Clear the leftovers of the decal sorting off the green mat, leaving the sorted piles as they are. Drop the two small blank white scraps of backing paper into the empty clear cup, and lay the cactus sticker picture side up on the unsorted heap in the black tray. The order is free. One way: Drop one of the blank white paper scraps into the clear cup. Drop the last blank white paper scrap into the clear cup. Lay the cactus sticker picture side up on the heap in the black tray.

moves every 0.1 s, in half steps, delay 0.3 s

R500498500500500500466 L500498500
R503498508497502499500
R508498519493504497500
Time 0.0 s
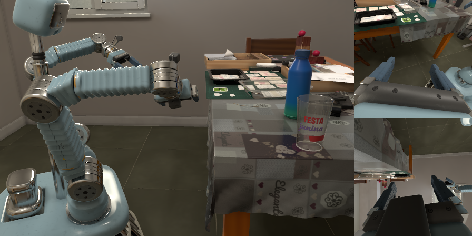C520 R501567483515548586401514509094e413552440 L446568612577553463451511414094e341558586

R516498535486506493500
R527500552479508490500
R534502566472512487500
R539502575468514485500
R542500578467514483500
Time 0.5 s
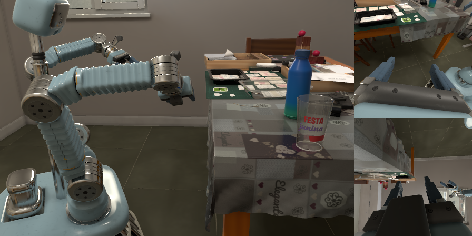C520 R504568490520555581402519512060e414552441 L446568612577553463451511414094e341558586

R543500580469514482500
R541500581469514482500
R540502579469516482500
R541502581469516482500
R541502581469516482500
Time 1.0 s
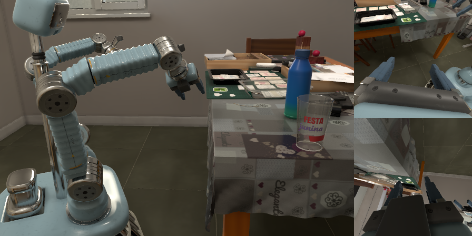C520 R513569508536569563407534515060e419550445 L446568612577553463451511414094e341558586

R543502580471514481500
R543500580471514481500
R543500580470516479500
R543500580471516478500
R540500579471514478500
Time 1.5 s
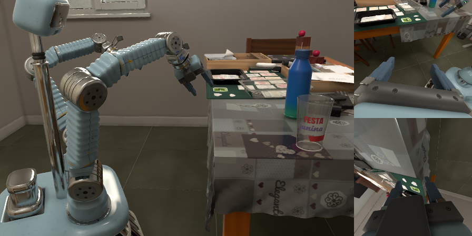C520 R524570530555576534417553514060e440550454 L446568612577553463451511414094e341558586

R540500579471514478500
R539500575472514480500
R538502568473514482500
R531502554477512484500
R520500537485508488500
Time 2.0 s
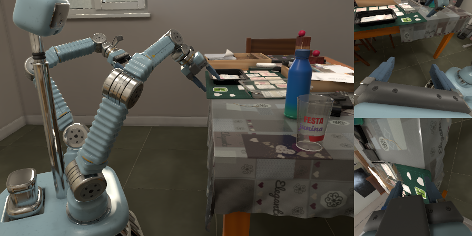C520 R533571549569571510428569509060e458554472 L446568612577553463451511414094e341558586

R512498518493504493500 L498496497
hold
R502496499499500498500
hold
hold
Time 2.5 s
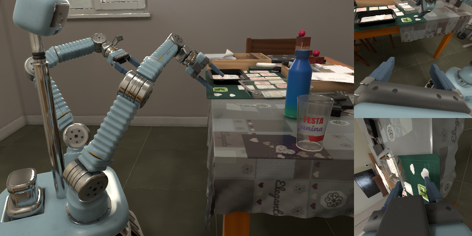C520 R539572560576565495436576504060e464560493 L446568612577553463451511414094e340558586

R499498498
hold
R498496497
hold
hold
R498496497
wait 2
R517500496
R533502495
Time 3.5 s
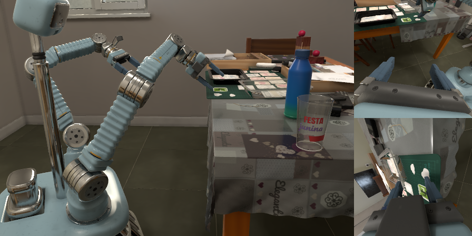C520 R539571559576564495436576504060e464560493 L446568612577553463451511414094e340558586

R551508493
R555510493
R545514492
R526514495
R511514498
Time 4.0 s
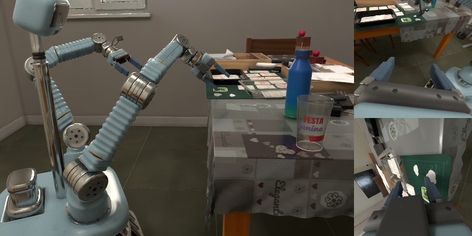C520 R548573559576565495435576504060e468563496 L446568612577553463451511414094e340558586

R503514498
R501510497
hold
hold
R492500498
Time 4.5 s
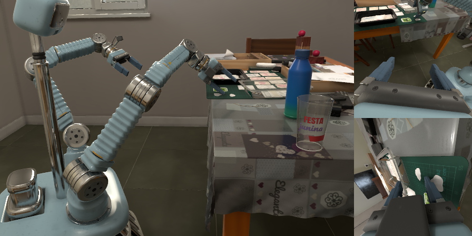C520 R551577558576564495436577504060e469564495 L446568612577553463451511414094e340558586

R484500498
R478500500
R474502500
R475502502
R475502502
R475502502
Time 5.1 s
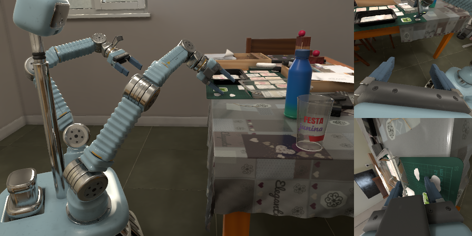C520 R550577558577564495436577504059e468563494 L446568612577553463451511414094e340558586

R472502501
R472502501
R471502503
R473502503
R475502502
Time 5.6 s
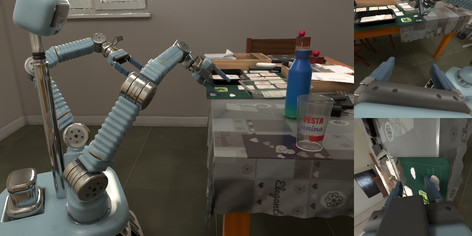C520 R545577558577563495437577504059e466561492 L446568612577553463451511414094e340558586

R482502502
hold
hold
hold
hold
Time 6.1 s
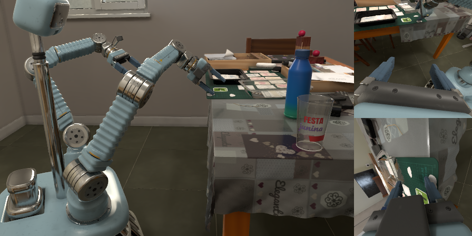C520 R540577559577563495437577504059e464560490 L446568612577553463451511414094e340558586

R489502502
R484502501
R479502502
R479502502
R484502501
hold
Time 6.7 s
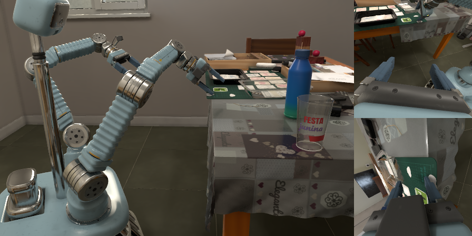C520 R539577559577563495437577504059e464559490 L446568612577553463451511414094e340558586

hold
hold
hold
R494492502
R491486501
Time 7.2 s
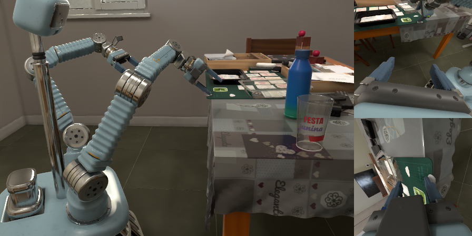C520 R537577559577564495437577504059e463559490 L446568612577553463451511414094e340558586

R481482500501500497500
R469486501500500493500
R456494502499500491500
R453504502499500491500
R468512502500500493500
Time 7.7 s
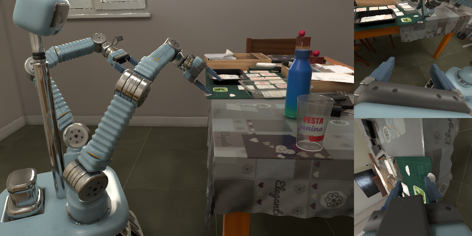C520 R535575559577563495437578504060e461558489 L446568612577553463451511414094e340558586

R484518501499500496500
R495526503498500497500e474488508
R499522498499500498500e448478515
R508508495502500499500e454482514
R516498492e479494509
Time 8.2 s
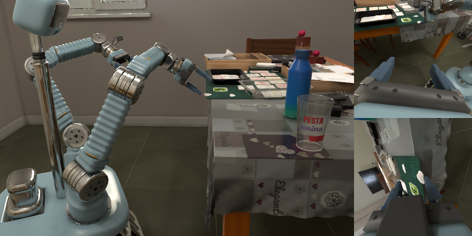C520 R527577560581558495442581503060e458556487 L446568612577553463451511414094e340558586

R516500495
hold
hold
hold
R499496498500500500497
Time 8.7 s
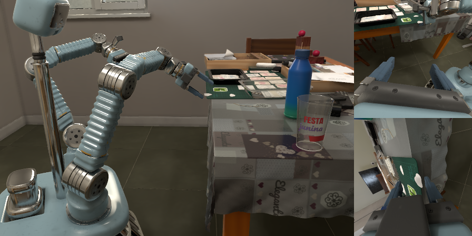C520 R529580560582557495443582503060e451553489 L446568612577553463451511414094e341559586

hold
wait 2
R498498497500500500497
hold
R499498498500502500497
hold
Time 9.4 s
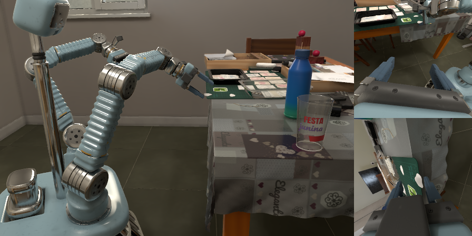C520 R529580560582557495443582503055e451553489 L446568612577553463451511414094e340559586

R499496498502500499497
hold
R501496497500500500497
R501498497
R499498498500500500497
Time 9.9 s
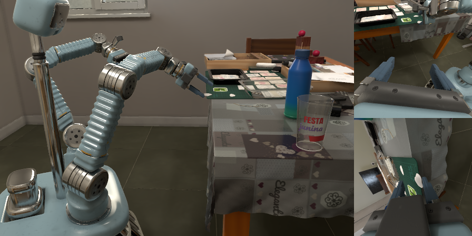C520 R529580560582557495443582504049e451553489 L446568612577553463451511414094e340559586

hold
R499496498500500500497
hold
R499498498500500500497
hold
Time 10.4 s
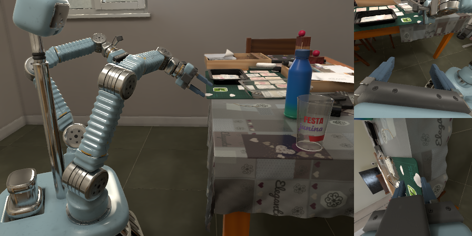C520 R529580560582557495443582504040e451553489 L446568612577553463451511414094e340559586

R499498498500500500497
hold
R501496497500500500497
hold
R499496498502500499497
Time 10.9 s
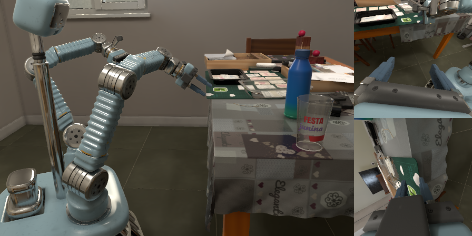C520 R529580560582557494443582503034e451553490 L446568612577553463451511414094e340559586

hold
R499498498500500500497
hold
R501498497500500500497
R498496497
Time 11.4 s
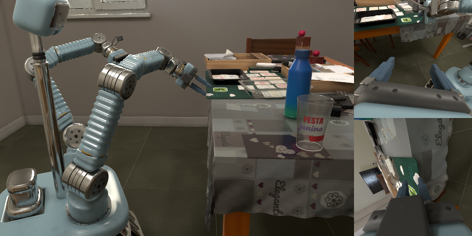C520 R529580560582557495443582504025e451553489 L446568612577553463451511414094e340559586

R498496497500500500497
hold
R499498498500500500497
hold
R499496498500500500497
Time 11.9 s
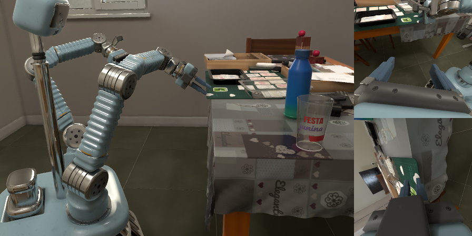C520 R529580560582557495443582503019e451553489 L446568612577553463451511414094e340559586

hold
R499496498500500500497
hold
R501498497502500499497
hold
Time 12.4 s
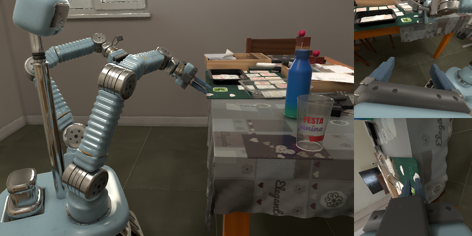C520 R529580560582557494443582503009e451553489 L446568612577553463451511414094e340559586

R501496497500500500497
R502486492
R505476485503502501500
R509462477
R511456473504502499500
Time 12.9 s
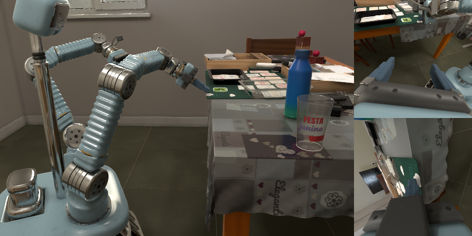C520 R530580560582557495443582503000e451553489 L446568612577553463451511414094e340559586

R510458475
R507468481502502499500
R503482491
hold
hold
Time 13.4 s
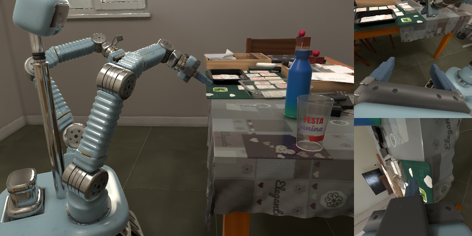C520 R532571554582557495443582507000e450552486 L446568612577553463451511414094e340559586

hold
R499498498479484502522
R499498498454466504500
R499496496430450506500
R499496496416440507500
R499496498407434508500
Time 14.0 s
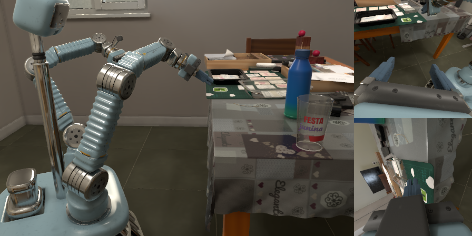C520 R532571554582557495443581488018e450552486 L446568612577553463451511414094e341559586

R499498498405432508500
R499498498402432507500
R499496498403432506500
R499496498403432506500
R501498497403432509500
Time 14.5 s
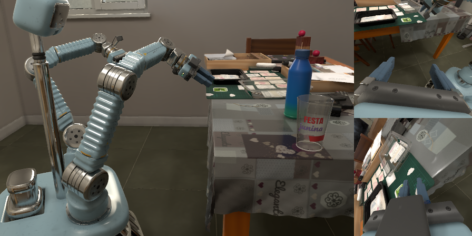C520 R532571554582558495464543417022e451552486 L446568612577553463451511414094e340559586

R499498498403434509500
R499498498405432508500
R499496498405432508500
R499496496405434508500
R499498498413440507500
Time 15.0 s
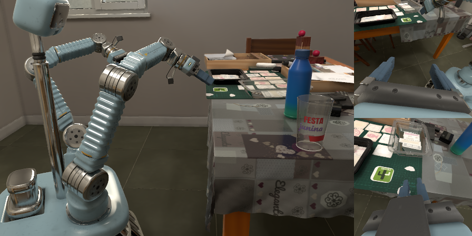C520 R532570554582558494520463409022e452553486 L446568612577553463451511414094e340559586

R499498498427448505500
R501504504452466503500
R505512511472480501500
R509524518482486502500
R512530521482488502500
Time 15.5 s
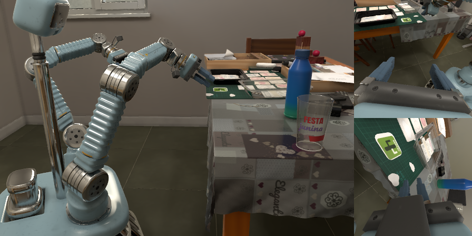C520 R532571554582557494555420475022e453553486 L446568612577553463451511414094e340559586

R509530518486490500500
R506524513490494499500
R502518503
R498516501
R493510497
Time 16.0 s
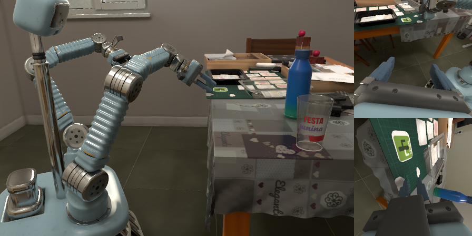C520 R535577559582557494557418495022e455555489 L446568612577553463451511414094e340559586

R487502499
R483502499
R481500500499498503500
R486500500
hold
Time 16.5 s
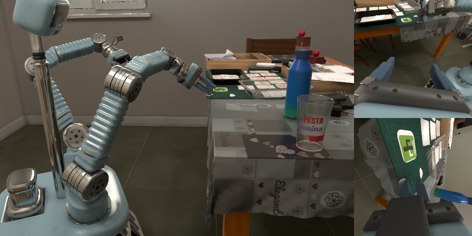C520 R534580559582556494556417496021e455555489 L446568612577553463451511414094e340559586

hold
hold
R494492499
R493484500500500500500
R490480499501500494500
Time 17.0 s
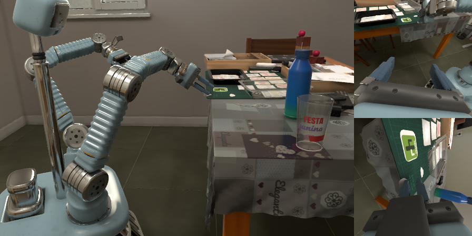C520 R532580559582557494557418497021e455554489 L446568612577553463451511414094e340559586

R486484500500500488500
R476490499498500479500
R467494500497500471500
R464502500497500463500
R468510499498502461500e491494497
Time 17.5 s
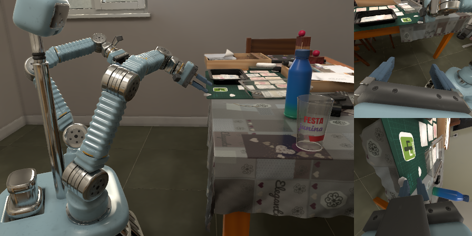C520 R530578560585552494552415497022e453554488 L446568612577553463451511414094e340559586

R478522500499500465500
R488528500498500468500
R499524498498500475500
R509514499498500482500
R517504496500500488500
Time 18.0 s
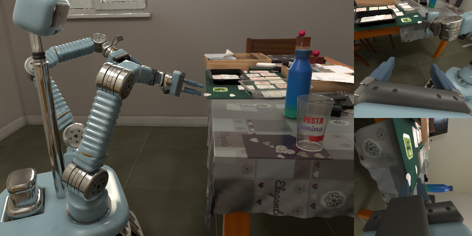C520 R523581560597521494521402498022e450552487 L446568612577553463451511414094e340558586

R521500496499500491500
R517498496
hold
R501498497
hold
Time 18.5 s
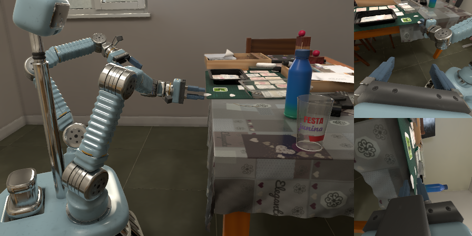C520 R527584560599511494511401500022e451553489 L446568612577553463451511414094e340558586

hold
R499496498500500500478
hold
hold
hold
R499492498
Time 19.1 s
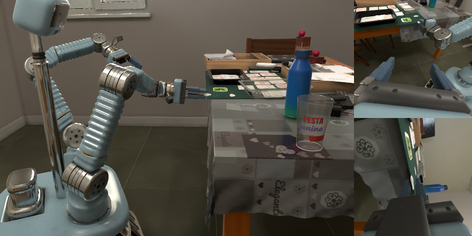C520 R527584560599511494511401500002e451553489 L446568612577553463451511414094e340558586

R499482496
R502470492502500503500
R506462487503500508500
R510458479500500512500
R514458470500500514500
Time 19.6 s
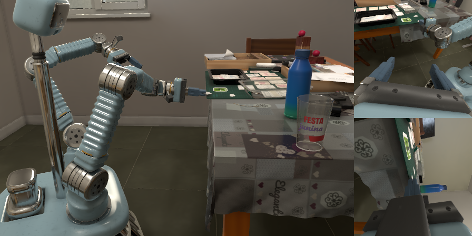C520 R527581559599512494512401499000e451552488 L446568612577553463451511414094e340558586

R512462468503500515500
R510472475503500512500
R506482484
R504492492499500503500
hold
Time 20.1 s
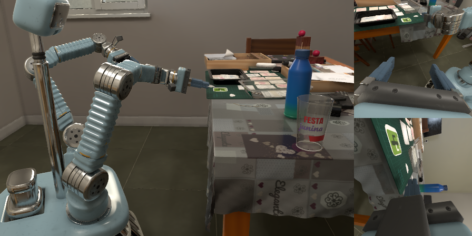C520 R530572554597523494523403498000e449551481 L446568612577553463451511414094e340558586

hold
hold
R503494483499500503500
R509488466502502506500
R517480439502502511500
R524476420503502515500
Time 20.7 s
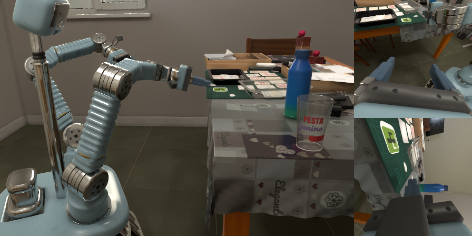C520 R531572553597524494524403499000e449551481 L446568612577553463451511414094e340558586

R529472402503504519500
R530470396503504519500
R531468394503504519500
R532468393502504521500
R532468395500504519500
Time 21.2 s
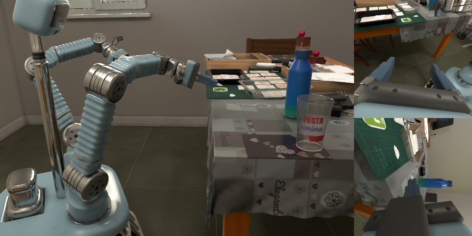C520 R537566532592537492537407496000e445549467 L446568612577553463451511414094e340558586

R535468396502504518500
R535468396503504515500
R536470395503506512500
R536470395501506509500
R538470394500506507500
